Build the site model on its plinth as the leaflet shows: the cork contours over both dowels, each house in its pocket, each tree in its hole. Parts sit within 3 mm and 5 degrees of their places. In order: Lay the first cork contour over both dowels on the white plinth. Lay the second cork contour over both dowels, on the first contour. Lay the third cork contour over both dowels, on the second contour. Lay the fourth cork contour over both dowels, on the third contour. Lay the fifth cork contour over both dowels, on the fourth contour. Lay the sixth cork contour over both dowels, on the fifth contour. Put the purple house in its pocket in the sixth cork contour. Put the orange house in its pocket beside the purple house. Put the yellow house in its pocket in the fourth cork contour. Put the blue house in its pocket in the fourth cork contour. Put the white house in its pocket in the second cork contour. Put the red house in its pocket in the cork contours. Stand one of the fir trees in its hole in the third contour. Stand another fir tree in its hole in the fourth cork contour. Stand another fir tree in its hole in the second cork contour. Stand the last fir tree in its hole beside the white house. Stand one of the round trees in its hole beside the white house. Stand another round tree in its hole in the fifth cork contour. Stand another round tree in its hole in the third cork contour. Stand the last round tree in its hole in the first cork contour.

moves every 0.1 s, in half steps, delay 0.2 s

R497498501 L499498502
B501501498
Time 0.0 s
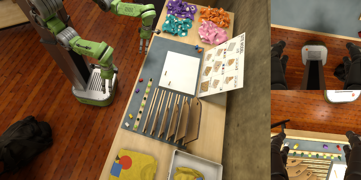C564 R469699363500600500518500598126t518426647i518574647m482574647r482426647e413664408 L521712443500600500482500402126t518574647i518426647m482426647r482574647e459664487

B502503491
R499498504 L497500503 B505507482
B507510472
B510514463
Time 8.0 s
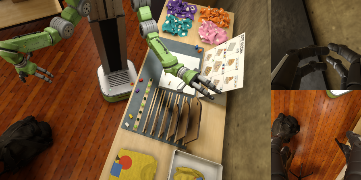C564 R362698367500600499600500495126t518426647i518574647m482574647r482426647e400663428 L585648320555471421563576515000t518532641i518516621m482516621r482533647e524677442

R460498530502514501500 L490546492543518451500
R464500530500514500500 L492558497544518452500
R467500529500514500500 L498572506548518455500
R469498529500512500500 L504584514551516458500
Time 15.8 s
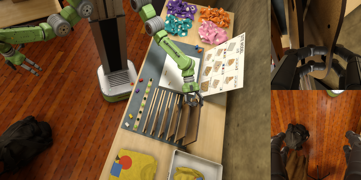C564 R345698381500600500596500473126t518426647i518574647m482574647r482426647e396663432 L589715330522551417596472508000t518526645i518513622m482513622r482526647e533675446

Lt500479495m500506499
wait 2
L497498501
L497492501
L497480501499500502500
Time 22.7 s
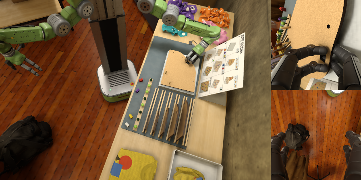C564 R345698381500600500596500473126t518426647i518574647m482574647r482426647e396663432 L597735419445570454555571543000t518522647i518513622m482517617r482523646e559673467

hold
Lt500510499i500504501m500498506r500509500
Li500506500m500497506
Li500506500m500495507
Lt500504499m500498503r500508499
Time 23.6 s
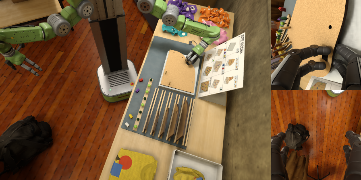C564 R345698381500600500596500473126t518426647i518574647m482574647r482426647e396663432 L597735419445570454555571543000t518533645i518518622m482515622r482537644e559673467

Lr500494503
hold
Lr500494502
Lr500492500
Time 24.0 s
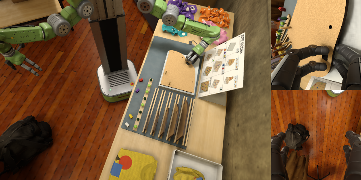C564 R345698381500600500596500473126t518426647i518574647m482574647r482426647e396663432 L597735419445570455555571543004t518536644i518516622m482516621r482534647e559673467

Lt500503500r500494499
Lt500505499r500497498
Lt500506499r500504498
Lt500506499r500506498
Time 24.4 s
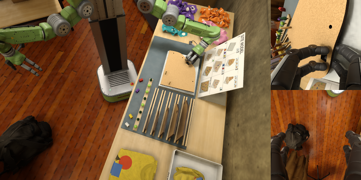C564 R345698381500600500596500473126t518426647i518574647m482574647r482426647e396663432 L597735419445570455555571543005t518537644i518516622m482516621r482528647e559673467

L501500503t500506499r500506498
L502500505t500506498r500506498
L507500509t500507498r500504499
L512500513t500507498r500500501
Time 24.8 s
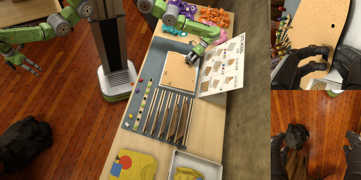C564 R345698381500600500596500473126t518426647i518574647m482574647r482426647e396663432 L597735419445570455555571543007t518539642i518516622m482516621r482536644e559673467

L516500514r500494503
L519500517t500506499r500494503
L521496520t500507498r500494502
L519488519r500492501
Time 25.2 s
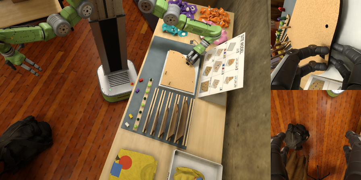C564 R345698381500600500596500473126t518426647i518574647m482574647r482426647e396663432 L600735421445570455555571543010t518542640i518516622m482516621r482535647e562672468

L512474508499500497500t500506498r500492499
L505458493498502495500r500499498
L492450469495504485500m500500501r500503499
L479450440488506473500r500505500
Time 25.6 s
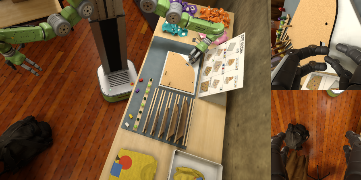C564 R345698381500600500596500473126t518426647i518574647m482574647r482426647e396663432 L603730423446571454557570543018t518549638i518516622m482516621r482527647e563669468

L467456408482508460500
L458464384479510450500m500500501
L455472370477510445500r500501500
L455474368473512444500
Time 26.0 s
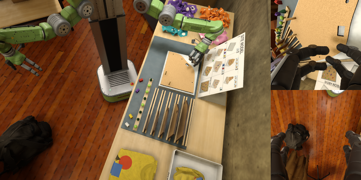C564 R345698381500600500596500473126t518426647i518574647m482574647r482426647e396663432 L598721405463578449576557532018t518550638i518516622m482515622r482532647e549675465

L457474368474512442500
L457476368474510442500
L455476368474510442500
L457476368474510442500
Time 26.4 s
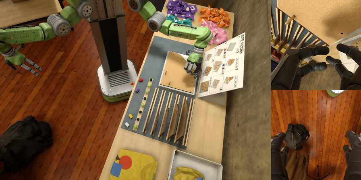C564 R345698381500600500596500473126t518426647i518574647m482574647r482426647e396663432 L589716377491578438595526518018t518550638i518516622m482515623r482532647e535683462

L459480371476510443500
L460484373475510445500
L464492386479508452500
L472502405485506465500
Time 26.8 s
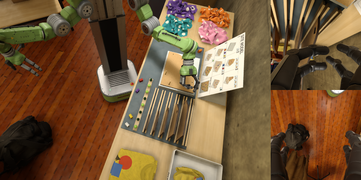C564 R345698381500600500596500473126t518426647i518574647m482574647r482426647e396663432 L581711350514565425599488509018t518550638i518516622m482515623r482532647e527687457

L482508432489504477500
L489512460
L495512483
hold
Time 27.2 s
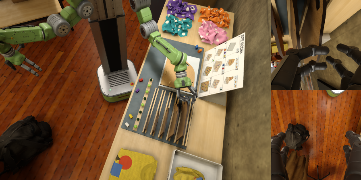C564 R345698381500600500596500473126t518426647i518574647m482574647r482426647e396663432 L576712334522555420596471507018t518550638i518516622m482515623r482532647e526688452

L502500501
hold
hold
hold
hold
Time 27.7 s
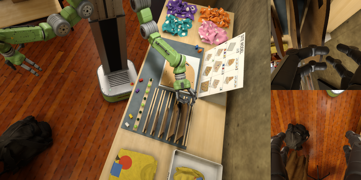C564 R345698381500600500596500473126t518426647i518574647m482574647r482426647e396663432 L576713333522555420596472507018t518550638i518516622m482515623r482532647e526688451

L503500503
hold
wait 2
L497502501498500495500
L494508500497500490500
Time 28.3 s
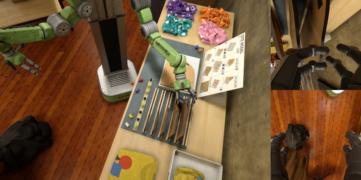C564 R345698381500600500596500473126t518426647i518574647m482574647r482426647e396663432 L577713333522555420596472507018t518550638i518516622m482515623r482532647e526688451

L492514493497500490500
L491516484
L492516480
L492516480
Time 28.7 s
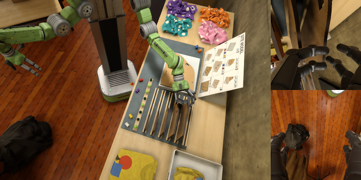C564 R345698381500600500596500473126t518426647i518574647m482574647r482426647e396663432 L575716331525552419594466508018t518550638i518516622m482515623r482532647e525689451

L495516483
L496510488
hold
hold
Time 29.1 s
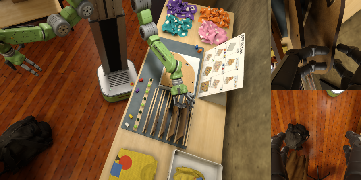C564 R345698381500600500596500473126t518426647i518574647m482574647r482426647e396663432 L574719327525552419594467508018t518550638i518516622m482515623r482532647e525688448

hold
hold
Lt500488503r500491500
Lt500482501
Lt500487504r500488498
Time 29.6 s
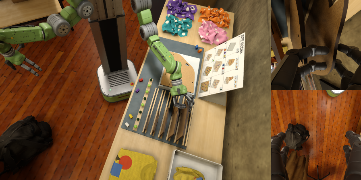C564 R345698381500600500596500473126t518426647i518574647m482574647r482426647e396663432 L574719327525552419594467508015t518547638i518516622m482515623r482531647e525688448

Lt500484501r500486497
Lt500484500i500499501
Lt500481498
Lt500479495i500501500
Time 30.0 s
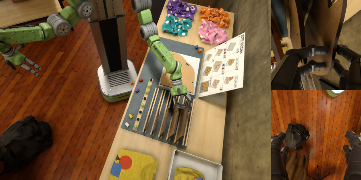C564 R345698381500600500596500473126t518426647i518574647m482574647r482426647e396663432 L574719327526552419594466508000t518530642i518514623m482514623r482527647e525688448

Lt500479495m500503499
Lt500479495i500505499m500506498
hold
hold
L496500499
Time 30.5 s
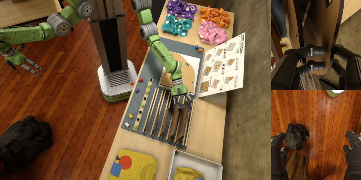C564 R345698381500600500596500473126t518426647i518574647m482574647r482426647e396663432 L574718328526552419594466508000t518526645i518513624m482513624r482526647e525688448

L498492499
L497480501499500502500
L499464504498498499500
L504446512497492497500
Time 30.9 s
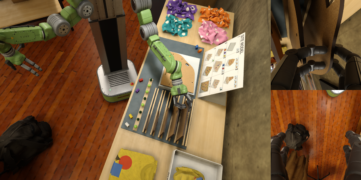C564 R345698381500600500596500473126t518426647i518574647m482574647r482426647e396663432 L574717327526552419594466508000t518526646i518513625m482513625r482527647e525688448

L511432523497486497500
L528430542500484506500i500504497m500503496
L550432558504484518500i500505495m500504494
L573446577512490538500i500507494m500505493
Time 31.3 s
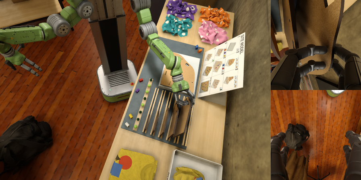C564 R345698381500600500596500473126t518426647i518574647m482574647r482426647e396663432 L577705332533551421592465516000t519524646i518513624m482513625r482525647e524687450

L588462588517496555500i500507496m500508492
L596476595520500564500i500507498m500507495r500491498
L593488598521502567500m500506499
L578498604521502567500
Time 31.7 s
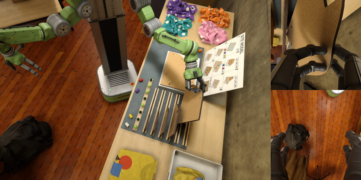C564 R345698381500600500596500473126t518426647i518574647m482574647r482426647e396663432 L592698348517568429598496519000t519522645i518513622m482516619r482523646e535680450

L556506611519502566500
L526516617519502566500i500504501m500497506
L501526623518504564500i500506499m500495506
L481534625519504562500m500494507
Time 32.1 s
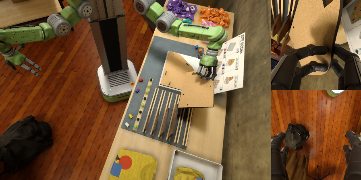C564 R345698381500600500596500473126t518426647i518574647m482574647r482426647e396663432 L603700370482577439590538520000t519523645i518513623m482517620r482524647e553668451

L471542623519502560500
Re501498498 L464548619518502557500e526492535
L463554612515502554500m500500504r500492498
L467552592512502544500
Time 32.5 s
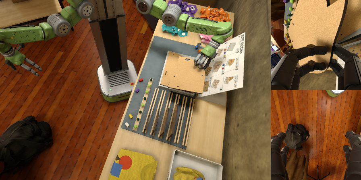C564 R345698381500600500596500473126t518426647i518574647m482574647r482426647e396662432 L598708395450570449568568526000t519523645i518513623m482513623r482523647e558664459

L473544571509502535500
L480532544507502522500
L490520522504502512500i500504500m500503500
L495508507i500506500m500504499
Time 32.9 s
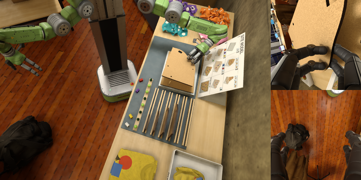C564 R345698381500600500596500473126t518426647i518574647m482574647r482426647e396662432 L592717410434559454550581531000t519523645i518513623m482514623r482523647e562663463

Lm500505499
Lm500506499
Li500506500
Lm500506499
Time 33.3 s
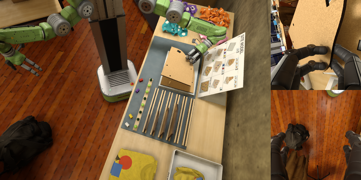C564 R345698381500600500596500473126t518426647i518574647m482574647r482426647e396662432 L591718411432558455549582532000t519523646i518513623m482515623r482524647e563663463

hold
hold
L497496501
hold
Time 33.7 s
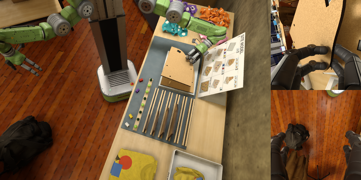C564 R345698381500600500596500473126t518426647i518574647m482574647r482426647e396662432 L591718411432558455549581532000t519524646i518514623m482516623r482526648e563663463

hold
hold
L499502504499498497500
L499508502499496496500
L499516502500492494500
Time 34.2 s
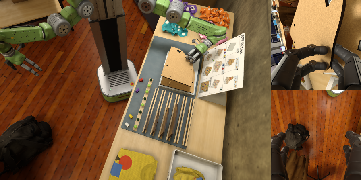C564 R345698381500600500596500473126t518426647i518574647m482574647r482426647e396662432 L591718411433558454549581532000t519524646i518514623m482516623r482526648e562663463

L501520503501490492500
L501518504501492492500
L501510503502494494500
L499504502501496496500
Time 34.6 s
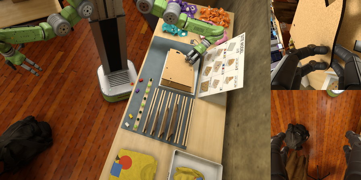C564 R345698381500600500596500473126t518426647i518574647m482574647r482426647e396662432 L592722411439562451551578535000t519524646i518514623m482516623r482526648e558668465

hold
hold
hold
L499502502
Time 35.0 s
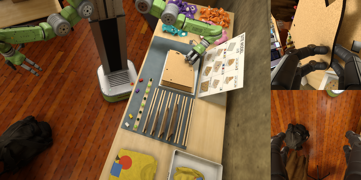C564 R345698381500600500596500473126t518426647i518574647m482574647r482426647e396662432 L592723411441563450552577536000t519524646i518514623m482516623r482526648e557670465

L499508502
L499514502
L499516502
L499518502501500498500
L497518501501500496500
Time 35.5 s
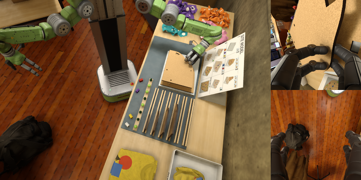C564 R345698381500600500596500473126t518426647i518574647m482574647r482426647e396662432 L592726411441563451552577536000t519524646i518514623m482516623r482526648e557671465

L496518501505500493500
L496522501506500489500
L497518501505500491500
L497510501504500495500
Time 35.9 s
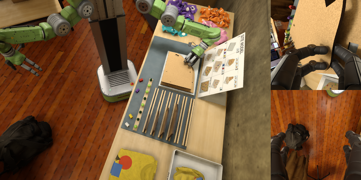C564 R345698381500600500596500473126t518426647i518574647m482574647r482426647e396662432 L592730411443567452555575538000t519524646i518514623m482516623r482526648e556674465

L497504501503500497500
hold
L499498502
hold
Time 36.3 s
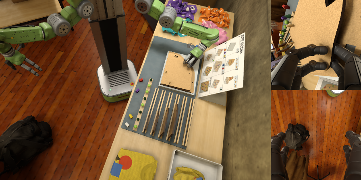C564 R345698381500600500596500473126t518426647i518574647m482574647r482426647e396662432 L592732411445570454558571540000t519524646i518514623m482516623r482526648e554675465

Lt500500498i500499503m500497505r500506500
Lt500510498i500498504r500510500
Li500497505m500495506r500510500
Lt500507499i500496505m500496505
Lt500504499i500499500m500500501r500499500
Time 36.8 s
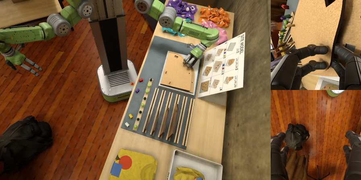C564 R345698381500600500596500473126t518426647i518574647m482574647r482426647e396662432 L592732411445570454558571540001t519531645i518513626m482514627r482532648e554675465

Lt500503499i500501498m500502498r500496500
Li500502497r500495500
Li500502498r500495500
Lr500494500
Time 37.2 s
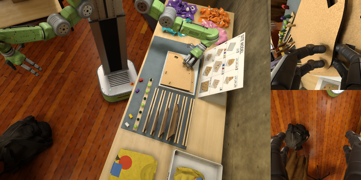C564 R345698381500600500596500473126t518426647i518574647m482574647r482426647e396662432 L592732411445570454558571540009t519537643i518512627m482513628r482534648e554675465

Lr500493500
Lr500493499
Lr500495499
Lr500497499
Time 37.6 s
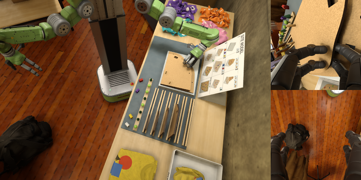C564 R345698381500600500596500473126t518426647i518574647m482574647r482426647e396662432 L592732411445570454558571540008t519537643i518513625m482514627r482530648e554675465

Lm500501499r500500499
L501498503m500501498r500502499
L502498505r500504500
L507498509m500501500r500505500
L513498511m500500501r500504501
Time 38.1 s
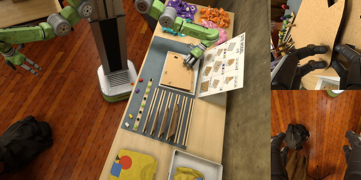C564 R345698381500600500596500473126t518426647i518574647m482574647r482426647e396662432 L592732411445570454558571540008t519537643i518513625m482515626r482531647e555674465

L519498513r500501501
L520496516t500502499r500498500
L518492515t500503499r500496500
L515486512r500493499
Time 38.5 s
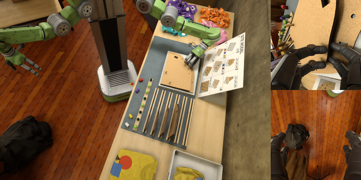C564 R345698381500600500596500473126t518426647i518574647m482574647r482426647e396662432 L596732414445570454558571540008t519538643i518513625m482515627r482535648e558673465

L509472505499500497500m500499500r500495499
L502460494496502492500r500500499
L485456469493504483500i500500501r500503500
L470460441489506471500
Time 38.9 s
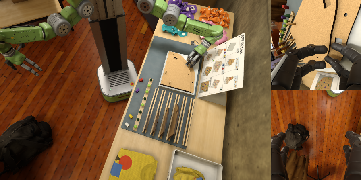C564 R345698381500600500596500473126t518426647i518574647m482574647r482426647e396662432 L598727414447571453559570539011t519540642i518513625m482514627r482529647e558671466

L455472412483506458500r500502500
L447482392477508450500
L440490381475510445500
L441494378474510442500
